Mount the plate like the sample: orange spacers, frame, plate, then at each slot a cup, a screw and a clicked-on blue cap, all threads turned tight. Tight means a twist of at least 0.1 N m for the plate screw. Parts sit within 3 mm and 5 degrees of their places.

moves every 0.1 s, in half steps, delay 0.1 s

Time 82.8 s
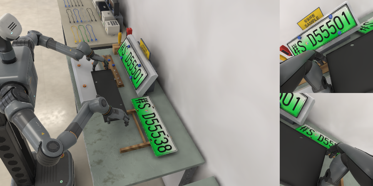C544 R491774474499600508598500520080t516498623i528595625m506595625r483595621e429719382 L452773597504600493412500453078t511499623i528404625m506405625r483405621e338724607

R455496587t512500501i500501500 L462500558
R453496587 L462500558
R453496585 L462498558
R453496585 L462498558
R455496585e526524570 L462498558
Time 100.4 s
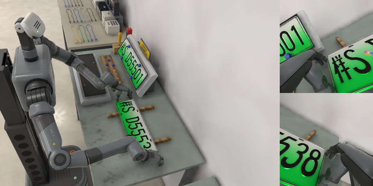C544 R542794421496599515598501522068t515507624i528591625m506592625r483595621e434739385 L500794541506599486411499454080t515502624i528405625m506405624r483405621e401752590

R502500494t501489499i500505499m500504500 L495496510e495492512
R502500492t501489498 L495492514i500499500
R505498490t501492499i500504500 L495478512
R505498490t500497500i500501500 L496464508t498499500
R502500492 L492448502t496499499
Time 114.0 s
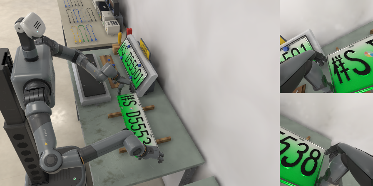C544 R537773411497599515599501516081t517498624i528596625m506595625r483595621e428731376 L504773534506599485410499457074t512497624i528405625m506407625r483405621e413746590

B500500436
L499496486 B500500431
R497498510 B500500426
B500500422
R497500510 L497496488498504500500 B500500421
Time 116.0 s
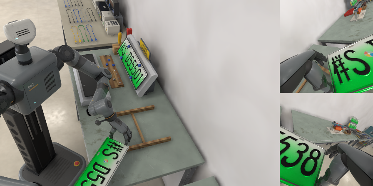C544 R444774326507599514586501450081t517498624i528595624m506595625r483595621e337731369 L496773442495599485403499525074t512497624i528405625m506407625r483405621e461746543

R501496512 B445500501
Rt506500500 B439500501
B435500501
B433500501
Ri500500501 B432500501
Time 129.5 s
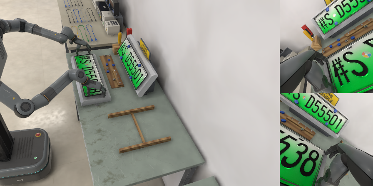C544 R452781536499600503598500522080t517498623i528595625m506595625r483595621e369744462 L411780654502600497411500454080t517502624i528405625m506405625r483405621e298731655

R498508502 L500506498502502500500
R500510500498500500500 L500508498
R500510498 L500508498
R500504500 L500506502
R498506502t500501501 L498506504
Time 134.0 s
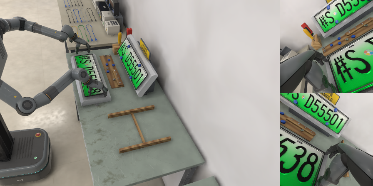C544 R453781536497600506598501522080t517498624i528595625m506595625r483595621e369744462 L410780657501600493410498456080t516502624i528405624m506405624r483405621e296728656

hold
hold
R500500502
L500498498
hold
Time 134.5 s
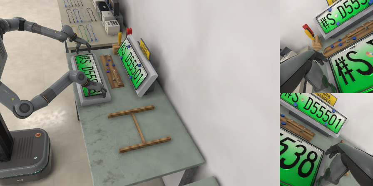C544 R453781535498600509597500522080t517498624i528595625m506595625r483595621e367745460 L410780658504600493410500456080t516502624i528405624m506405624r483405621e296729656

hold
R498482498 L498484506
R490460493 L495468518
R469442482 L489462547
R446436469 L481468575
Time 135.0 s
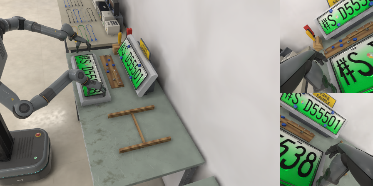C544 R452777534498600509597500522080t517498624i528595625m506595625r483595621e367745459 L410776659504600493410500456080t516502624i528405624m506405624r483405621e295727657

R430438460e476492440 L481480583
R423446455 L483492575
R426458458 L489498553
R438468464 L494498532
R458478473 L497500514
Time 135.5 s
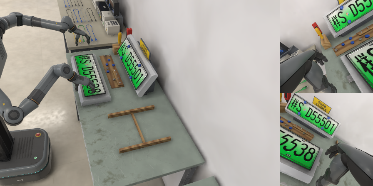C544 R436763525499600509598499522080t517498624i528595625m506595625r483595621e360743445 L406772677504600492410500456080t516502624i528405624m506405624r483405621e292721659

R473486484
R486494493
hold
hold
hold
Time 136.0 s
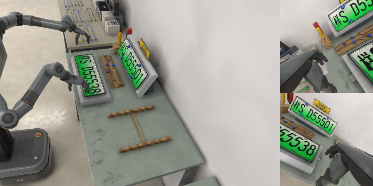C544 R427758521498600509597500522080t517498624i528595625m506595625r483595621e356743441 L406772680504600493410500456080t516502624i528405624m506405624r483405621e292720659

B503500501
B511500504
B523500509
B536500514
B546501518
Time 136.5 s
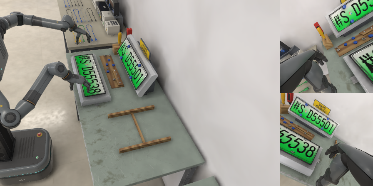C544 R431757523498600509597500523080t517498624i528595625m506595625r483595621e362743442 L408771682505600493411501455080t516502624i528405624m506405624r483405621e295720660

B554501520
R504502504 L502502504 B560501521
R500498502 L498500502 B564501521
B564501523
B561502523
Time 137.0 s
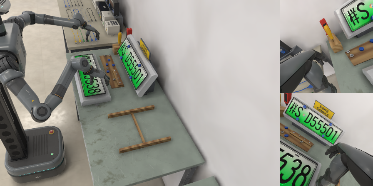C544 R461758542497600509595500530080t517498624i528595625m506595625r483595621e397743456 L426772698505600493414500449080t516502624i528405624m506405624r483405621e315720668

B557501521
R496498500500500498500 B550501517
L498496498 B541501513
L498496496 B530501511
R494496496 B518500505
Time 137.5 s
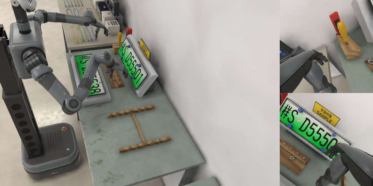C544 R488759562497600508593500537080t517498624i528595625m506595625r483595621e431743472 L442772716505600493418500442080t516502624i528405624m506405624r483405621e332720677

hold
hold
hold
hold
hold
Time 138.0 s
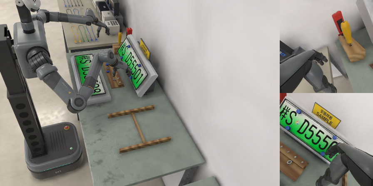C544 R491758564497600508592499538080t517498624i528595625m506595625r483595621e435743474 L444772718505600493419500442080t516502624i528405624m506405625r483405621e336720679

hold
Li500499500m500502500
Lt500503500i500497501m500520495r501511499
Lt500507499i500496500m500539481r503534490
Lt501507499i501492499m500545459r504549467
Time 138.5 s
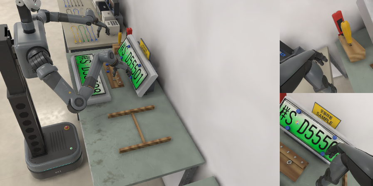C544 R492758565497600508592500538080t517498624i528595625m506595625r483595621e435743474 L444772718505600493419500442079t516503624i528403625m506411624r483408621e336720679

Lt501507499m500528460r503541454
Lm500512475r501519459
Lt500503499r500505478
Lm500501495r500500492
Lr500500497
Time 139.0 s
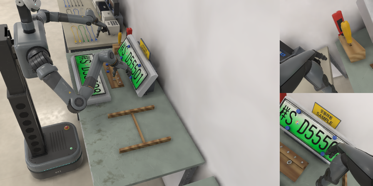C544 R492758565497600508592500538080t517498624i528595625m506595625r483595621e435743474 L444772718505600493419500442070t517512622i529395624m506456579r487460570e335720679

Lm500500497
R502496496 L500500496500498500500t500490502i499508501
R505486488 L501500486500492500500t500484501i499514501
R510474475 L504500472498484498500t500483496i499514498
R514458459 L507498454498474496500t500487492i499512493
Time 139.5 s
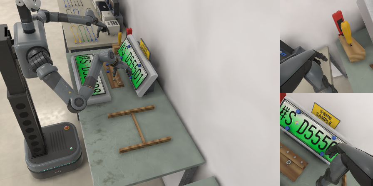C544 R492757564497600508592500538080t517498624i528595625m506595625r483595621e436743473 L444772717505600493420500440057t517504623i528403625m506456575r487460567e335721679

R519446447 L507498442498466498500t500488485i499512485
R524440441 L508498438498464498500t500489488i499512487
R524440441 L510500436498462496500t500490493i499510492
R521448449 L510500436498462496500t500490498i499510498
R516460461 L510498438498462498500t500495499i499505499
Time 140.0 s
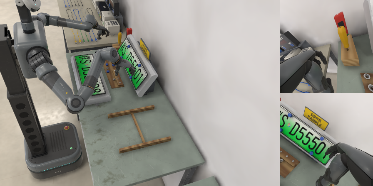C544 R497743550497600509592499538080t517498624i528595625m506595625r483595621e435737467 L446772702510599494442501418026t517483608i527424610m506456575r487460567e336727676

R510472475 L510500438498464498500i499505500e533528490
R505484486 L512500439498464496500i500504500
R502494494 L512504439496462496500t500499500
L515518443496464498500t500497500
L525546451498468498500t500496500
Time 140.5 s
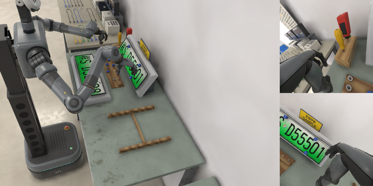C544 R500736544497600508592500538080t517498624i528595625m506595625r483595621e436734464 L449772687515599497471502404016t517478607i526433609m506456575r487460567e345737672

L532570464498474498500t500499500i500502499m500500499r500500499
L533578482498484500500t500501500i500501500m500500499r500500499e542528474
L526570498500494500500t500501500m500501500r500500501
L518550503t500498500i500499500m500500501r500500501
L508530502t500498500i500499500
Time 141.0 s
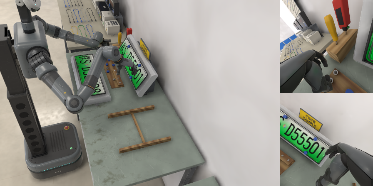C544 R500736544497600508592500538080t517498624i528595625m506595625r483595621e436734464 L456787678517599499494500400013t517475607i526435609m506456574r487460566e356746665

L502512500
hold
L500500500
hold
hold
L508510504
